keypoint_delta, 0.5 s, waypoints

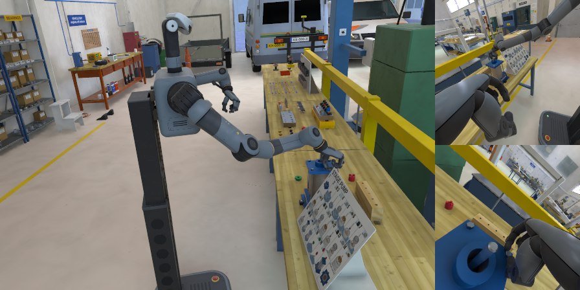R 494 714 1338, 8 100 -1, 99 -8 -8, 0, tips 10 34 107, 25 55 110, 6 44 65, -13 41 57. L 26 541 1789, -29 90 -32, -75 0 66, 10, tips 18 -28 108, 26 -65 109, 6 -44 74, -13 -40 67. Base. Camera 933, -3 38 92, 100 7 0

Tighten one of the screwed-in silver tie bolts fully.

R498496496496500500504500499t500498500i500501500m500500500r500501499 L500499498500500499500500499t500500500i501500500m500500500r500500500 B500500499
